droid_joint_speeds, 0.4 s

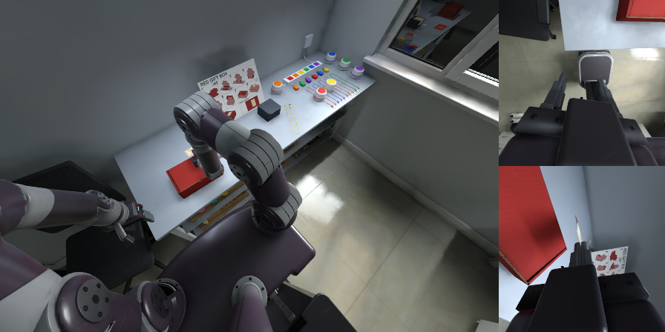R joints -12 29 43 110 14 -62 -90, 512 -143 208, 87 -4 -50, 50 -1 87, 0. L joints -3 12 13 134 5 17 -13, 333 166 258, 6 -3 -100, -21 -98 2, 54. Torso joints 794. Base. Camera -7 -42 874, 39 -32 -86, -63 -78 0

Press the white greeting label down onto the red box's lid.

[-0.31, 0.17, 0.09, -0.10, 0.30, -0.14, 0.10, 0.99, -0.27, 0.28, 0.40, -0.79, 1.06, -0.12, -1.72, 0.68, 0.000, 0.000, 0.000, 0.000]
